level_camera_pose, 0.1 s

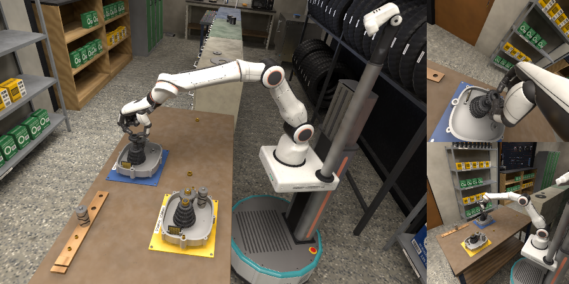R -276 667 962, -5 100 1, -96 -5 28, 11, tips 24 42 155, 26 84 157, 10 64 90, -14 61 80, -32 59 73. Base. Camera 839, 6 57 82, 100 -10 0
R431667491495600501404495528011t500500500i500500500m500500500r500500500l500500500 B500500500

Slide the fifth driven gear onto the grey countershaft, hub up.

R431668491496600501404496528000t501515493i503486492l501500501
